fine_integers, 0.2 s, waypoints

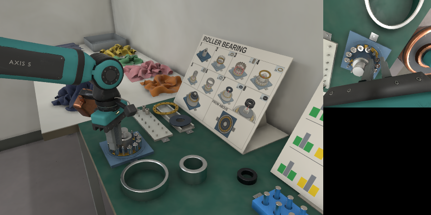R 598 -162 53, 0 0 -100, -98 -21 0, 19. Camera 194 -679 486, 69 57 -45, 61 -79 -6
59841,-16178,5303,24456,-19717,-12,1876

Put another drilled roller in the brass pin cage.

64125,-14590,12172,24476,-19648,-13,2276
